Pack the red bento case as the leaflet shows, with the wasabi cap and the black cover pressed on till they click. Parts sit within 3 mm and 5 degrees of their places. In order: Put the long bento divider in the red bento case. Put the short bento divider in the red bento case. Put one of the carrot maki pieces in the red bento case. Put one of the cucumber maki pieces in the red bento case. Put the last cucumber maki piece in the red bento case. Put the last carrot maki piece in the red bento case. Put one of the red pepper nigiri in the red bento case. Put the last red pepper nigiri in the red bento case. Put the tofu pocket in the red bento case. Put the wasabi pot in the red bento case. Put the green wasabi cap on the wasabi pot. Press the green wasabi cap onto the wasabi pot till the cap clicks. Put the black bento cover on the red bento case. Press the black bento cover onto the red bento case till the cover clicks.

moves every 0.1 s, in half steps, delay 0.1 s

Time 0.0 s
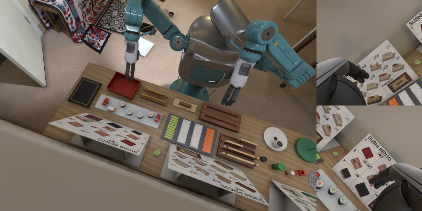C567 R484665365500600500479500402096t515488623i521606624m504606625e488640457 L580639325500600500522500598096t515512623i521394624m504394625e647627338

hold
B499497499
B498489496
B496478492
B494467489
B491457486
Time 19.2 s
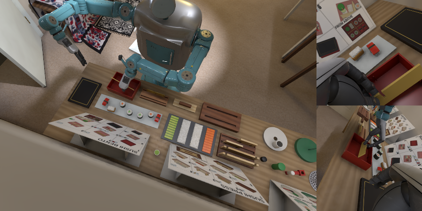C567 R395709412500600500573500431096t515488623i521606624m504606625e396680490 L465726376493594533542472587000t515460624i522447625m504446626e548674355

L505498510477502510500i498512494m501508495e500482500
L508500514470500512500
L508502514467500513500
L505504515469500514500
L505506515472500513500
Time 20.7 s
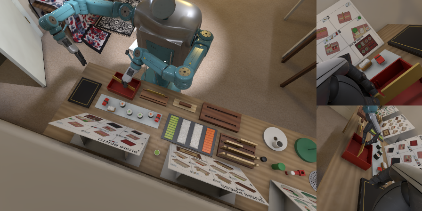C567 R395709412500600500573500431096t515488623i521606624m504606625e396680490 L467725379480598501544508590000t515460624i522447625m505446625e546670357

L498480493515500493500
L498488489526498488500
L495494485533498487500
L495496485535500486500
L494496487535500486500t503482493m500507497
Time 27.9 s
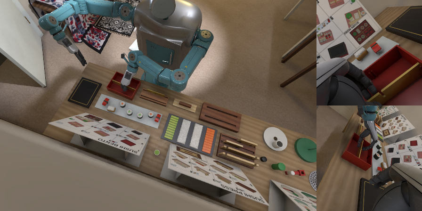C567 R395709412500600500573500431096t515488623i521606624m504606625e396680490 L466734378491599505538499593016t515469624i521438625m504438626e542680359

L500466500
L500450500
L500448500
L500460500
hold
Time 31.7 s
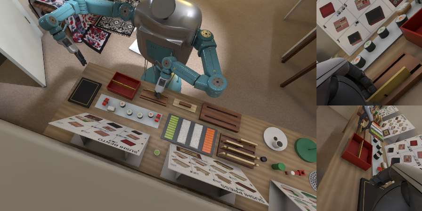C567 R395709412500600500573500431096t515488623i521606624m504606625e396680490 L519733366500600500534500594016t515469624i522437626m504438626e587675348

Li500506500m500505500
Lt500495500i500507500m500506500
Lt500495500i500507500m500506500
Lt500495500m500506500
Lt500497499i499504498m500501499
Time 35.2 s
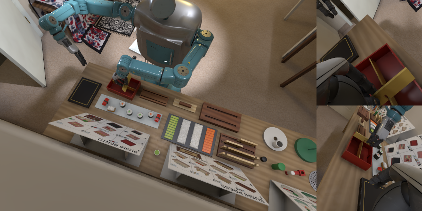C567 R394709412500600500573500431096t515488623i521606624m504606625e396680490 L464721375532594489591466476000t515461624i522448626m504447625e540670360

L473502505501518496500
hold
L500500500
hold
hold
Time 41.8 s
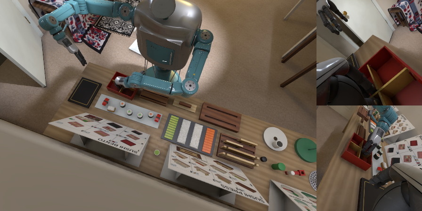C567 R395709412500600500573500431096t515488623i521606624m504606625e396680490 L460734376493600503593508464001t515463624i522447626m504446625e556691354

Lt500502500i500498500m500497500
Lt500506500i500492500m500493500
Lt500507500i500491500m500493500
Lt500504500i499493500
hold
hold
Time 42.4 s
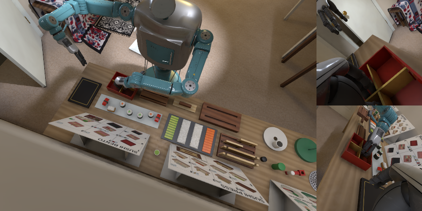C567 R395709412500600500573500431096t515488623i521606624m504606625e396680490 L460735376493600503593508464016t515469624i522438626m504438625e556691354

hold
L500496500
L500476500
L500456500e498470495
L500448500
L500452500
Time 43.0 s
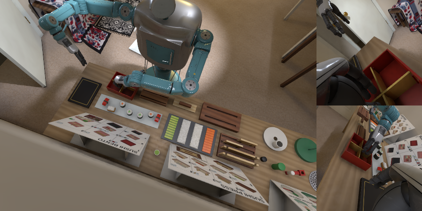C567 R395709412500600500573500431096t515488623i521606624m504606625e396680490 L460730376493600503593508464017t515469624i521437626m504437625e556688353

L500470500
hold
hold
hold
Lt500501500i500498500m500501500
Lt500510502i499488502m501508494
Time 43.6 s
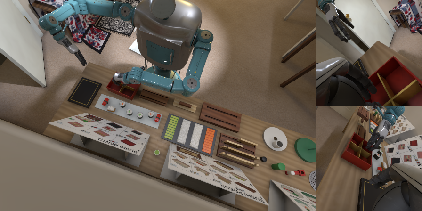C567 R395709412500600500573500431096t515488623i521606624m504606625e396680490 L460723376493600503593508464017t515469624i521437626m504437625e556684353

Lt500525502i497472502m501518476
Lt500537500i495463499m502519459
Lt500534497i495469496m501509460
Li498482496m501502473
Li498493498m501500490
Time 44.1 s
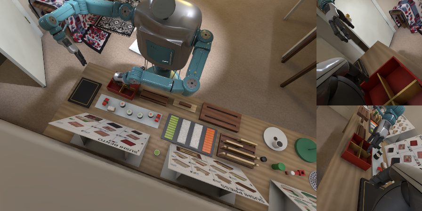C567 R395709412500600500573500431096t515488623i521606624m504606625e396680490 L460723376493600503593508464064t515506625i516398625m506457582e556684353

Lm500500495
Li499500500
L502500490507496498500t500490501i500504501
L504500474516488498500t500485501i500509501
L506502457523480496500t500485501i500511501
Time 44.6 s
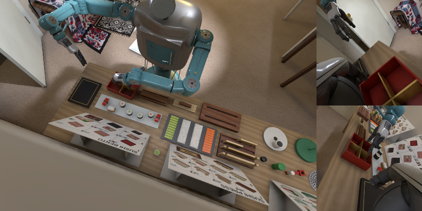C567 R394709412500600500573500431096t515488623i521606624m504606625e396680490 L460723375493600506594508466065t515507624i515397625m506456574e556685353

L508504452526478495500t500488500i500513500
L508502450526478495500t500487500i500512500
L508504450526478495500t500487500i500512500
L508504450526476495500t500494500i500512500
L508504450526476495500t500496500i500505500
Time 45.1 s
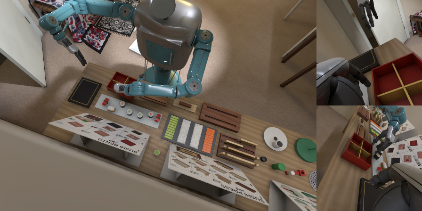C567 R395709412500600500573500431096t515488623i521606624m504606625e396680490 L463724363494596528599509488035t515486624i515417625m506456574e559689352

L508502450526478495500t500498500i500505500
L508504450526478495500
L508504452526476495500t501500500i500503500
L508504452526476495500t501493499i501509499m500500498e503500499
L508504452523478496500t500498500i500503500m501500500
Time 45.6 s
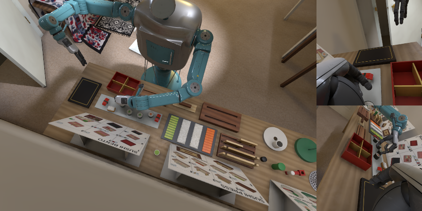C567 R395709412500600500573500431096t515488623i521606624m504606625e396680490 L465724351490587549599505511029t515484624i515424625m506456574e561692352

L508504456521480495500t500499500i500499500
L507504471516486498500t499502500m500500501
L503500486507494498500
L500500496t500501500
hold
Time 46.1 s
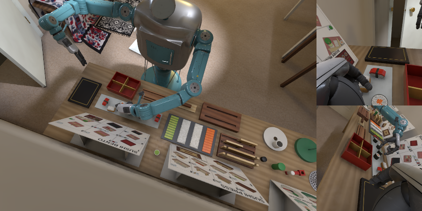C567 R395709412500600500573500431096t515488623i521606624m504606625e396680490 L466725343486580559597500524027t515482624i515424625m506456574e560692352

hold
L490512509
L483524517500498500500
L481530516
L487530512
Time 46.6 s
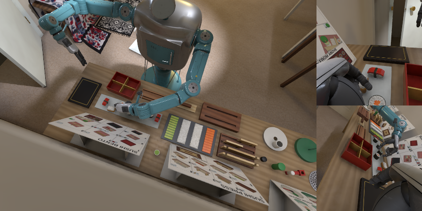C567 R394709412500600500573500431096t515488623i521606624m504606625e396680490 L464728345486580559597499524027t515483624i515424625m506456574e559693353

L491528507
L496522505
L499512502
hold
hold
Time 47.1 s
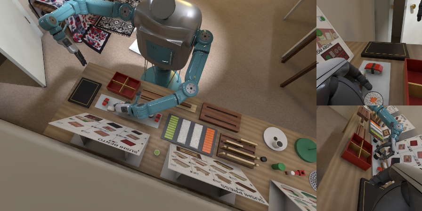C567 R395709412500600500573500431096t515488623i521606624m504606625e396680490 L462733347486580559597500524027t515483624i515424625m506456574e557696354

hold
hold
L501500498
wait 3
Lt500495500i500505500
hold
hold
Lt500496500i500504500
Lt500496500i500504500
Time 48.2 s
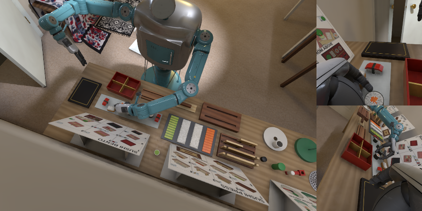C567 R395709412500600500573500431096t515488623i521606624m504606625e396680490 L462733347486580559597500524021t515478624i516428625m506456574e557696354

Li500504500
Lt500499500i500501500
Lm500500498
L500492500
L500476500t500498499i500503499m500500498
L500458500499498504500
L500440504496494509500m500500499
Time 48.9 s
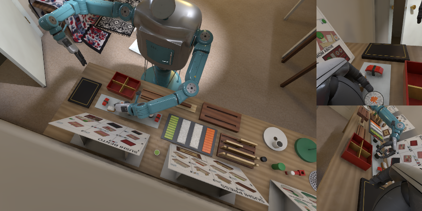C567 R394709412500600500573500431096t515488623i521606624m504606625e396680490 L462730347485580558597500525019t515477624i515430625m506456572e557695354

L491442522494492515500i500502500e535482486
L478462552494490517500
L466484577494490517500
L462496588495488519500
L461504590495488519500
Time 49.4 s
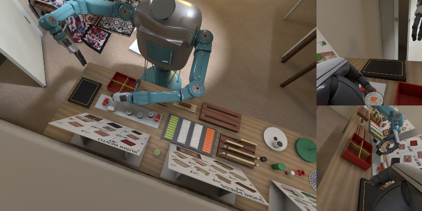C567 R394709412500600500573500431096t515488623i521606624m504606625e396680490 L456720358470580552594514532019t515477624i515430625m506456571e564693351

L461506590495490518500
L467504582496492516500
L474502563498494512500
L484502537499496508500
L492500514
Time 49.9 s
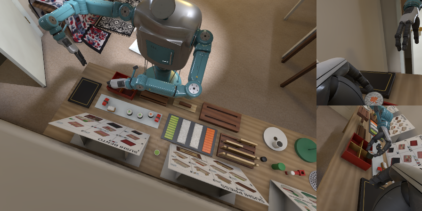C567 R395709412500600500573500431096t515488623i521606624m504606625e396680490 L447721378455577546588528538018t515477624i515430625m506456571e562695353

hold
hold
Lt500498500
L500508500
L500520500
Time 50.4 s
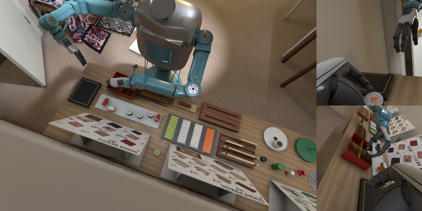C567 R395709412500600500573500431096t515488623i521606624m504606625e396680490 L447721379454576546587529539018t515477624i515430625m506456571e562697353

L500532500
L501538498
L500538500e502514505
L500534500
L497526501
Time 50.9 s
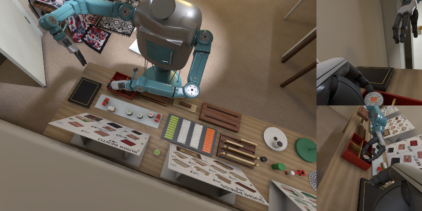C567 R395709412500600500573500431096t515488623i521606624m504606625e396680490 L447730379454576546587529539018t515477624i515430625m506456571e562701355

L496520500
L497512501
hold
L499500502
hold
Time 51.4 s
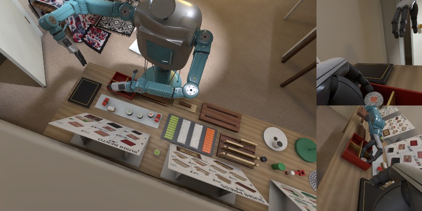C567 R395709412500600500573500431096t515488623i521606624m504606625e396680490 L446733379454576546587529539018t515477624i515430625m506456571e561703355

hold
Lt500499500i500501500
Lt500501500i500501500
Li500499500
Lt500502500i500498500
Lt500502500i500497500
Li500498500
Lt500502500
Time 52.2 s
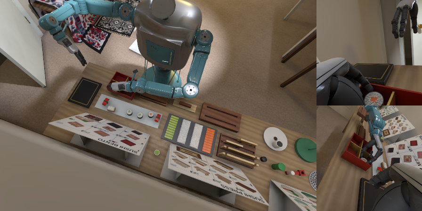C567 R395709412500600500573500431096t515488623i521606624m504606625e396680490 L446733379454576546587529539020t515478624i515428626m506456571e561703356

hold
Lt500502500
Lt501503500
L502490501i500499500
L504472500
L511464494
L523468485
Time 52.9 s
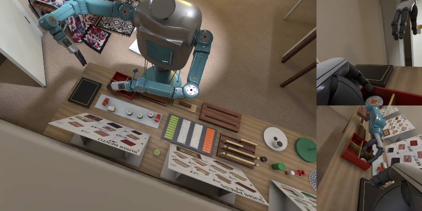C567 R395709412500600500573500431096t515488623i521606624m504606625e396680490 L446731379455577546588529539023t515480624i515427626m506456571e562702355

L523480485t500499500m500500501
L514492492m500500502
hold
Lm500500502
hold
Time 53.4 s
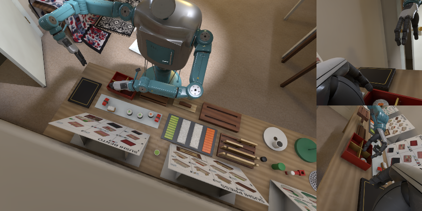C567 R394709412500600500573500431096t515488623i521606624m504606625e396680490 L450726377454576545587529539023t516480624i515427626m506457573e565699353

L503498493493500497500t499503501i499497500
L512496479482500491500
L520494469473498486500i500497500
L522496465470498482500t500501500
L522496464469500482500e500450489
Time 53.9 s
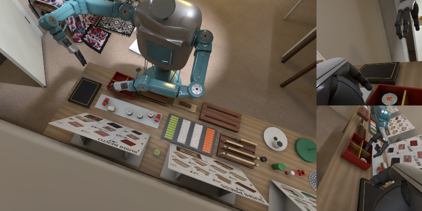C567 R395709412500600500573500431096t515488623i521606624m504606625e396680490 L454726372460585534589528536027t515483625i515424626m506457574e566695352

L522496464469500482500
L522496464469498482500
L522496465469498482500
L522496465469500482500
L522496465467500481500
